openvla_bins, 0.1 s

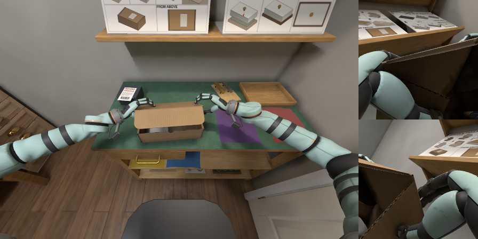R 90 -56 531, -80 26 55, -47 -83 -29, 40, tips 12 13 105, 18 66 106, 4 66 106. L -126 -35 520, 76 15 63, -38 89 25, 49, tips 13 -7 105, 18 -69 105, 3 -67 105. Base. Head 0 43. Camera 537, 0 -62 -79

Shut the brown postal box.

128 130 129 132 128 128 123 128 128 128 128 128 128 128 128 128 128 130 129 133 128 128 146 128 128 128 128 128 128 128 128 128 128 128 128 128 128
